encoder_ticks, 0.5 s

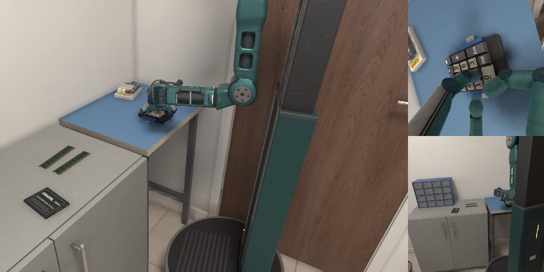R joints -1 -12 96 -76 -68 -90, 371 -175 48, 21 -54 -82, -30 76 -58, 10, tips 0 -1 153, 17 10 112, -17 10 112. Torso joints 764. Base. Camera 43 939 632, 10 -85 -52, -98 -17 9
2041,1915,3140,1181,1271,1027,10,0,-1,153,17,10,112,-17,10,112,764,0,0,2048

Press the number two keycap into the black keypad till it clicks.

2023,1963,3096,1187,1168,1045,10,0,1,152,17,10,112,-17,10,112,763,0,0,2048
